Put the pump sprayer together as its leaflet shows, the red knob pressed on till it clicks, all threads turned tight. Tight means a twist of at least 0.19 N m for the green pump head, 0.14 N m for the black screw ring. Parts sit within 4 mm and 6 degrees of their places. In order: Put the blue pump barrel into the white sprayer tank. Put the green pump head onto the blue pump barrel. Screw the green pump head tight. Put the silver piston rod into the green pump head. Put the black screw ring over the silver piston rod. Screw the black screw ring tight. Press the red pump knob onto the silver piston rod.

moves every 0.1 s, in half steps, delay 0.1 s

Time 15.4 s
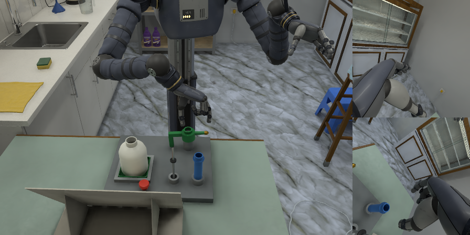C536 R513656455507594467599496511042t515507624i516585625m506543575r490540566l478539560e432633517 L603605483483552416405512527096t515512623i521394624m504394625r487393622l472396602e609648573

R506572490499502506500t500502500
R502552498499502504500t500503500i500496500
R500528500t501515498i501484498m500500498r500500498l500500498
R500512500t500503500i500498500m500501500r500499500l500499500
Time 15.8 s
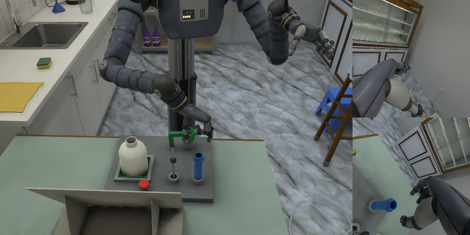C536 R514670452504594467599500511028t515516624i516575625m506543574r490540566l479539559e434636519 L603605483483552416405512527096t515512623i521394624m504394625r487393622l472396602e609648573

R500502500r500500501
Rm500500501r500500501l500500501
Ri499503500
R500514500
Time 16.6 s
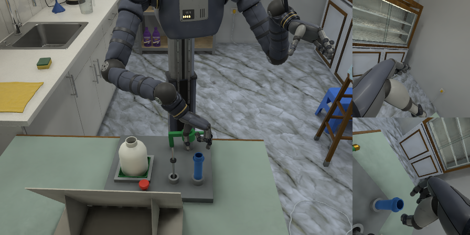C536 R514679452503594466599500510031t515515624i515578625m506543574r490540566l479539559e436639521 L603605483483552416405512527096t515512623i521394624m504394625r487393622l472396602e609648573

R502536500
R500520500
R500508500
hold
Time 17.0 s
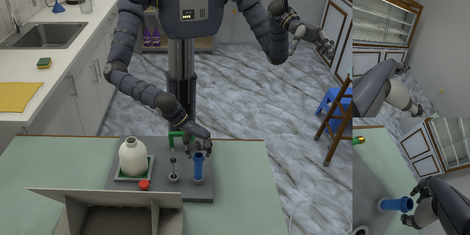C536 R514685452503594466599500511031t515515624i515578625m506543574r490540566l479539559e437640522 L603605483483552416405512527096t515512623i521394624m504394625r487393622l472396602e609648573

Rt500503500i500498500
Rt500511500i500490500
Rt500513500i500488500
Rt500511500i501489500
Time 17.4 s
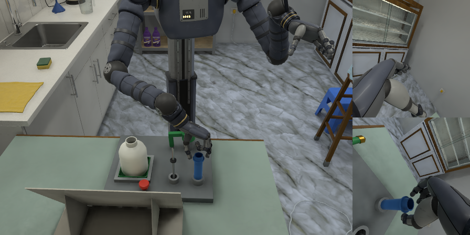C536 R514685452503594466599500511022t515521624i515573625m506543574r490540566l479539559e437640522 L603605483483552416405512527096t515512623i521394624m504394625r487393622l472396602e609648573

Rt500503499i501496499m500500499r500500499
Rt500508498i501491498m500500497r500500497l500500498
Rt501515496i502486496l501500497
Rt502516496i502485496m500500497r500500497
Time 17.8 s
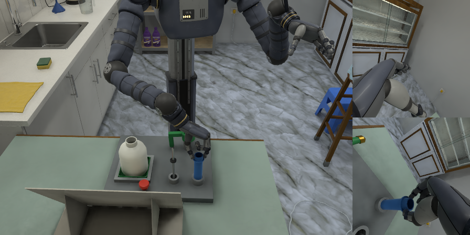C536 R514685452503594466599500511014t515526624i515567625m506543572r490540564l478539558e437640522 L603605483483552416405512527096t515512623i521394624m504394625r487393622l472396602e609648573

Rt502517496i502484496m500500497r500500497l501501497
Rm500500497r500500497
Rt501516495m500500497r500500497l500500498
R500498500i502484495m500500497r500500497l500500498
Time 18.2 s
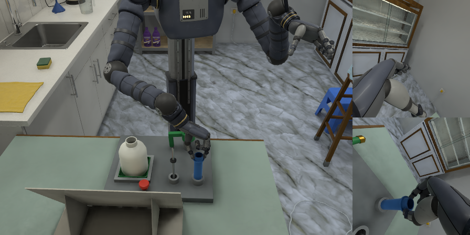C536 R514685452503594466599500511013t516528624i515567625m506543569r490540561l479540555e437640522 L603605483483552416405512527096t515512623i521394624m504394625r487393622l472396602e609648573

R500480500
R500454502m500500497r500501497l500501498
R498430509500502500500
R496416519500506500500
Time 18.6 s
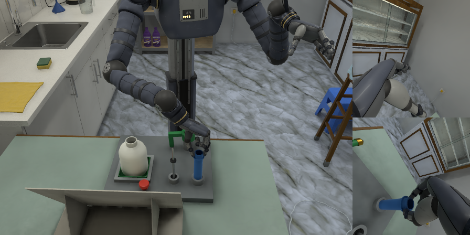C536 R514677453503594466600500510013t515527624i515567625m507544565r490541557l479541552e435638520 L603605483483552416405512527096t515512623i521394624m504394625r487393622l472396602e609648573

R485408526500510500500m500501498r499501499l500501499
R470406531502514500500
R452412533502514500500
R437422532502514502500m500501499r500502499
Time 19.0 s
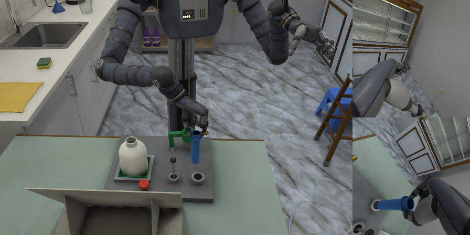C536 R509659458501594466600500502013t516527624i515567625m507544563r490541557l478542551e426634521 L603605483483552416405512527096t515512623i521394624m504394625r487393622l472396602e609648573

R423434531502514502500
R414444529502514500500
R406456527500514500500
R401466524500514500500
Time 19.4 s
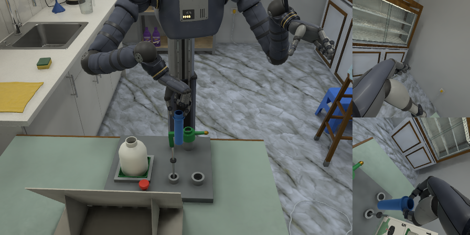C536 R489644465496594466599500490014t516527624i515567625m507545562r490543556l478542551e410628527 L603605483483552416405512527096t515512623i521394624m504394625r487393622l472396602e609648573

R398476522502514500500
R396484519502516500500
R396492512500518502500
R401502507500518502500
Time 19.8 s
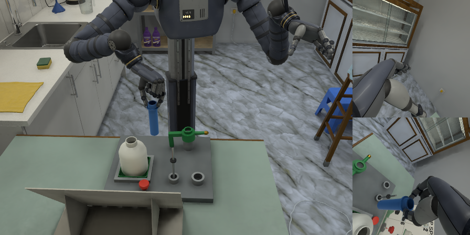C536 R470640469493594466598500480014t516527624i515567625m507545562r490543556l478542551e393618540 L603605483483552416405512527096t515512623i521394624m504394625r487393622l472396602e609648573

R422510499500518500500
R447516491498518500500
R474514491
R491506496500504502500
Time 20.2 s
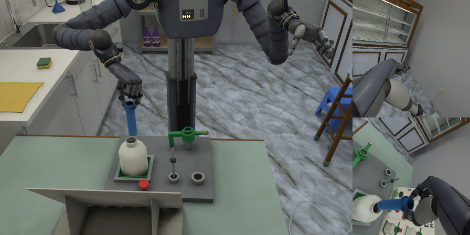C536 R454643469489594467594500467014t516527624i515567625m507545562r490543556l478542551e385612548 L603605483483552416405512527096t515512623i521394624m504394625r487393622l472396602e609648573

hold
hold
R502514500
R502530498
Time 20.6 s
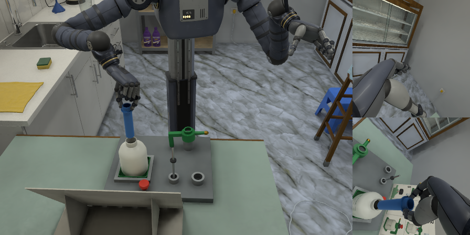C536 R454643468488594467594500466014t516527624i515567625m507545562r490543556l478542551e386612548 L603605483483552416405512527096t515512623i521394624m504394625r487393622l472396602e609648573

R502536498
R500538500
R500550500
R500564502
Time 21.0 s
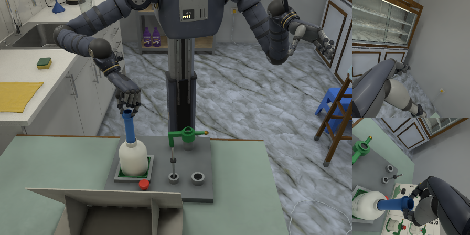C536 R454652468488594467594501466014t516527624i515567625m507545562r490543556l478542551e386616550 L603605483483552416405512527096t515512623i521394624m504394625r487393622l472396602e609648573

R498574500e511534514
R498578500
R500570500
R500556500
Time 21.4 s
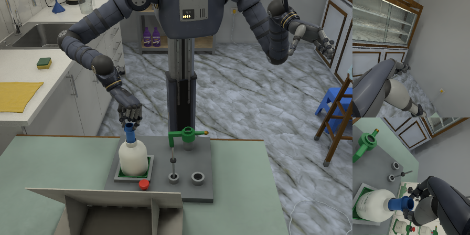C536 R454669468488594467594500467014t516527624i515567625m507545562r490543556l478542551e389623553 L603605483483552416405512527096t515512623i521394624m504394625r487393622l472396602e609648573

R500540502
R500528502t500512497i502488497
R500514502t500504499i501496499
R500504500t500499500i500501500
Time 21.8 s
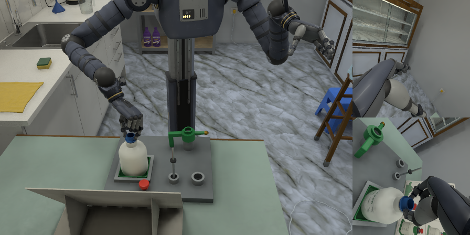C536 R454676468488594467594500467014t515527624i515567625m507545562r490543556l478542551e390625554 L603605483483552416405512527096t515512623i521394624m504394625r487393622l472396602e609648573

Rt500498500i500502500
Rt500497500i500503500
Rt500496500i500504500
Rt500491500i500508500m500499505r500498504l500499501
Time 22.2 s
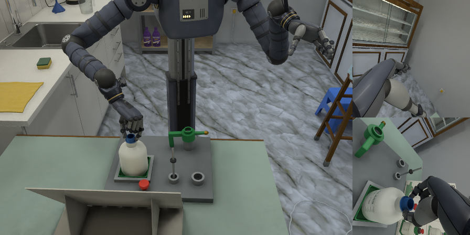C536 R454676468488594467594500467019t515524624i515571625m507545562r490543556l478542551e390625554 L603605483483552416405512527096t515512623i521394624m504394625r487393622l472396602e609648573

Ri500507500m500498507r500499503l501498505
Rm500499508r500498507l500499504
Ri500502500m500500506r500500504l500499503
R500496500m500500505r500500504l500500502
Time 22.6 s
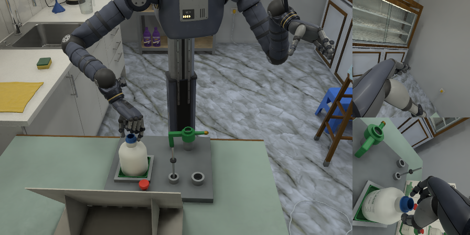C536 R454676468488594467594501467030t515516624i515578625m507544572r490541562l478540556e390625554 L603605483483552416405512527096t515512623i521394624m504394625r487393622l472396602e609648573

R500482500r500500502
R500466500r500500502l501500502
R500462500r500500502
R500468500r500500502l500500502
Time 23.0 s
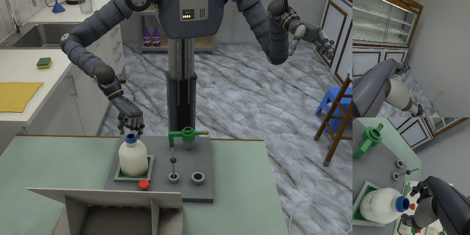C536 R454670468488594467594500467030t515516624i515578625m507543574r490541565l479540558e389623553 L603605483483552416405512527096t515512623i521394624m504394625r487393622l472396602e609648573

R500482500r500499501
Rr500499501l500500501
hold
Rl501499501
hold
Rt500497501i501505501m499500505
Rt500488502i503514502m499502521
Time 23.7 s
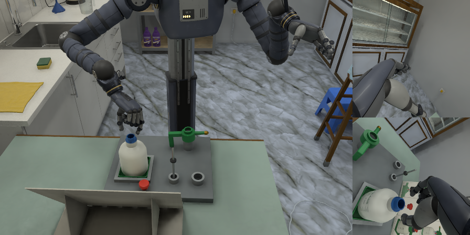C536 R454668468488594467594501467030t515516624i515578625m507543574r490540566l479539560e388622552 L603605483483552416405512527096t515512623i521394624m504394625r487393622l472396602e609648573

Rt500479501i505519501m498522542
Rt500477498i506521498m500555544
Rt500484497i506514497m501553528
Rm502536509
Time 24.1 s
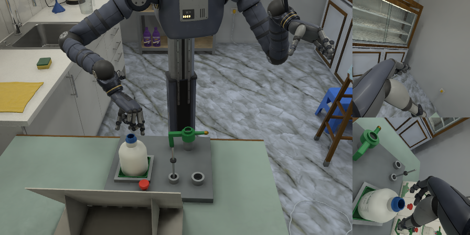C536 R454668468488594467594501467082t515493625i521601626m505578623r490540566l479539560e388622552 L603605483483552416405512527096t515512623i521394624m504394625r487393622l472396602e609648573

Rm501518500
hold
R503500503500498500500t500503501i500496500m500496499
R521498514504486499500t500511502i500488501m500489500
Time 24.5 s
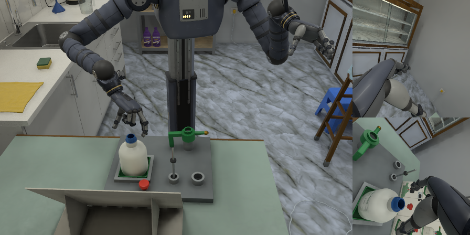C536 R454668468488594467594501467096t515488623i523604625m506605626r490540566l479539560e388622552 L603605483483552416405512527096t515512623i521394624m504394625r487393622l472396602e609648573

R542498526507472496500t500511501m500488500
R565500535507460496500t500512500m500495500
R580502546506452499500t500502500i501501499m500496500
R587504551502448500500t500503500i500498500m500497500
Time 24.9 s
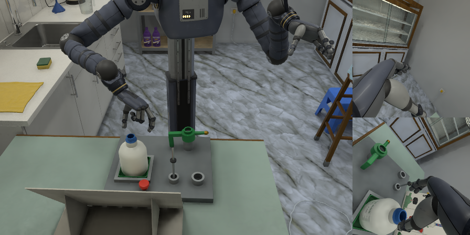C536 R465668474497595470599500490076t515501625i523592626m506593625r490540566l479539560e392625548 L603605483483552416405512527096t515512623i521394624m504394625r487393622l472396602e609648573

R587506553498450500500t500504500i500498500m500496500r500500499l500500499
R587508553498452502500t500502500i500499500m500499500r500500499
R587512551499450506500t500503500i500499500m500497500
R586518547502448510500t500499500m500501500r500500501
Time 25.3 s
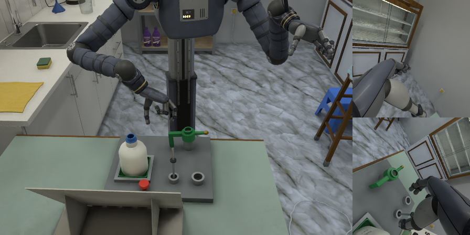C536 R484670486507595470596502527071t515504625i524591626m506590625r490540566l479539559e402632541 L603605483483552416405512527096t515512623i521394624m504394625r487393622l472396602e609648573

R581524544506448511500m500501500r500500501l500500501
R572530538511450512500
R560536532517450511500
R544542521523452509500
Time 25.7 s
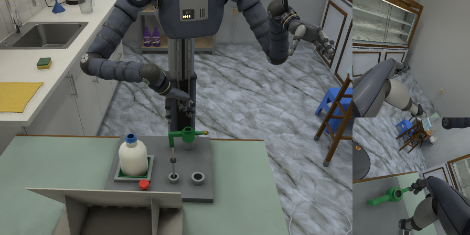C536 R501676495509597478578507562072t515504625i524590626m506590625r490540566l479539560e418638530 L603605483483552416405512527096t515512623i521394624m504394625r487393622l472396602e609648573

R529544512526454509500
R515542505522466505500
R506536501513480503500
R500522502506492501500
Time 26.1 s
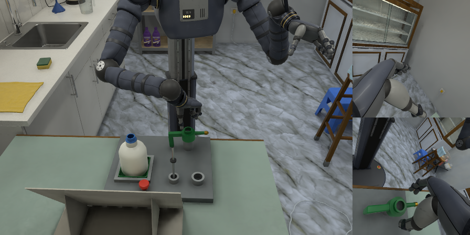C536 R507685498507600497556498583072t515503625i524590626m506590625r490540567l478539560e431640523 L603605483483552416405512527096t515512623i521394624m504394625r487393622l472396602e609648573

hold
R498500500500500500500
hold
R500502500
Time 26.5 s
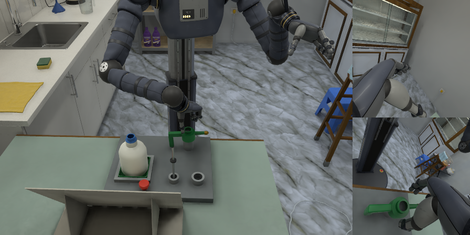C536 R507687498507600499554497584072t515503625i524590626m506590625r490540567l478539560e432640523 L603605483483552416405512527096t515512623i521394624m504394625r487393622l472396602e609648573

R500516498
R498530498500500502500
R498534500
R498532500
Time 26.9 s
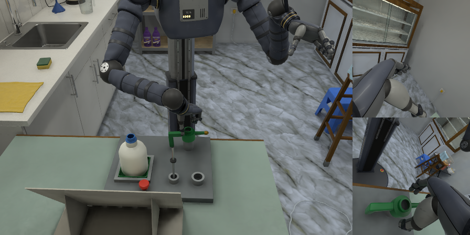C536 R506691498506600500554497584072t515503625i524590626m506590625r490540567l478539560e433641524 L603605483483552416405512527096t515512623i521394624m504394625r487393622l472396602e609648573

R500528500
R500524500
R500514500
hold
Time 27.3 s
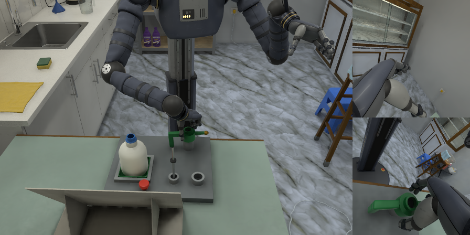C536 R506697498506600500554497584072t515503625i524590626m506590625r490540567l478539560e434642525 L603605483483552416405512527096t515512623i521394624m504394625r487393622l472396602e609648573

hold
Rt500503500i500498500m500496500
Rt500510500i500490500m500488500
Rt500510500m500488500
Rt500510500i500490500m500488500
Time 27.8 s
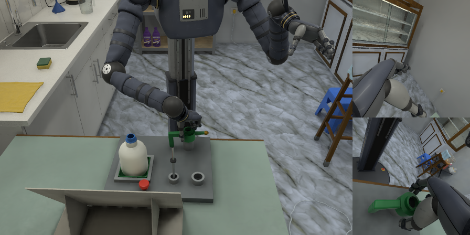C536 R506697498507600499554497584059t515509625i524584626m506583625r490540567l478539560e434642525 L603605483483552416405512527096t515512623i521394624m504394625r487393622l472396602e609648573

Rt500509500m500500499
Rt500503500i500499500m500497499r500500499l500500499
Rt501514498i499495499m500491498r500500497l501500498
Rt502525494i499488498m500484496l501500497
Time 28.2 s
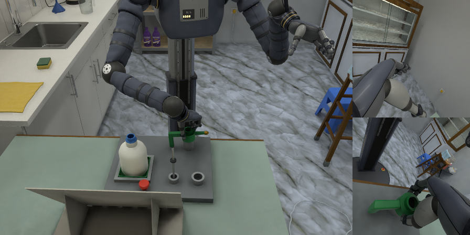C536 R506697498507600499554497584048t515516625i523579626m506580625r490540565l479539559e434642525 L603605483483552416405512527096t515512623i521394624m504394625r487393622l472396602e609648573

Rt502526494i499487498m500484496r500500497
Rt502530492i499482497m500479495r500500497l501501497
Rt502529492r500500497
Rt502528493m500480495r500500497l501500498
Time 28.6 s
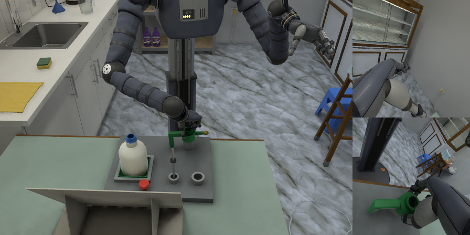C536 R507697498507600500554497584046t515517625i524578626m506579625r490540562l479539556e434642525 L603605483483552416405512527096t515512623i521394624m504394625r487393622l472396602e609648573

Rt502527493i498485497m500482495r500500497l500500498
R498496498t502524495i498488498m500484496l500500498
R498474498t502522495i499489498m500486497r500501497l500500498
R498448498t502520496i499490498l500501498
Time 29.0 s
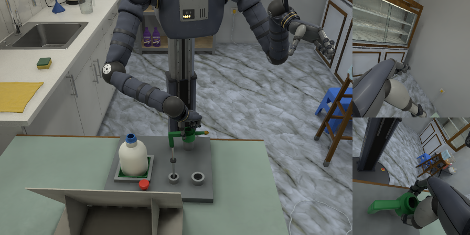C536 R507695498506600500554497584046t515516625i524577626m506578626r490540559l479540553e433642525 L603605483483552416405512527096t515512623i521394624m504394625r487393622l472396602e609648573

R495426497t501519496m500487497
R491414496r499501499
R477408489500500502500i499492498m500488497l500501499
R463408480t501522496i499491499r500501499
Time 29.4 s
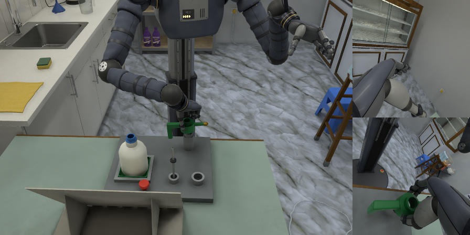C536 R505680497506600499554497584046t516515624i524576625m506577626r490541557l479541552e429637521 L603605483483552416405512527096t515512623i521394624m504394625r487393622l472396602e609648573

R446416469503500503500t501523496i499490499m500487497r500501499l500501499
R434428461t501524495r500502499e465450479
R425442455500498502500e455440481
R417454451501498504500t501523495e451434484
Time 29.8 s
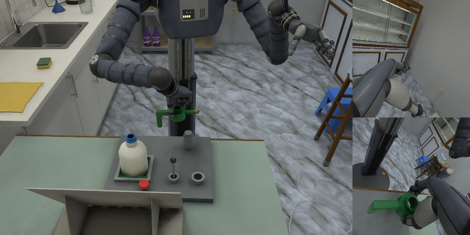C536 R492663490505600500554498584046t516516624i524576626m506577626r490543556l478542551e421626517 L603605483483552416405512527096t515512623i521394624m504394625r487393622l472396602e609648573

R413466449501500504500e457442491
R411474448t501522496e462444494
R409484448501500504500e471452496
R409490448e476454495
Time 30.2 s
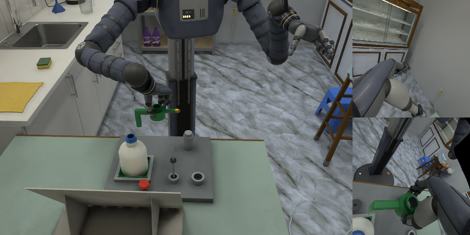C536 R473656479503600500554498584046t516516624i524576626m506577626r490543556l478542551e413614516 L603605483483552416405512527096t515512623i521394624m504394625r487393622l472396602e609648573

R413502449501500504500t501521496i498491498m500488497e487466495
R420512454e496474491
R450526470499500504500e499480494
R479532486499500504500
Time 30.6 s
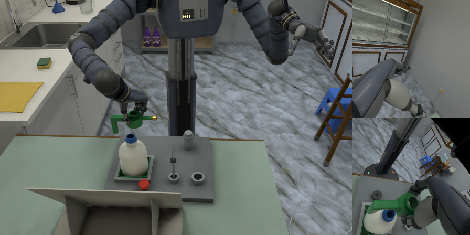C536 R455657468501600501554499584046t516515624i523576625m506577626r490543556l478542551e411608514 L603605483483552416405512527096t515512623i521394624m504394625r487393622l472396602e609648573

R493522497t502523495i499490498m500487496
hold
hold
hold
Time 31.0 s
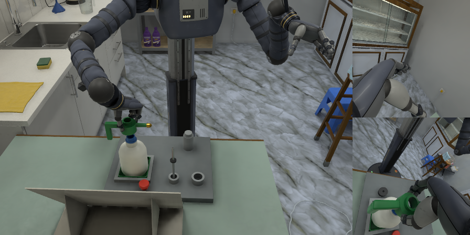C536 R453661467500600501554500584046t516515624i524576625m506577625r490543556l478542551e412608514 L603605483483552416405512527096t515512623i521394624m504394625r487393622l472396602e609648573

R504514501500498502500t501525495m500487497
R507528503500496502500
R507534503500496500500
R502534502
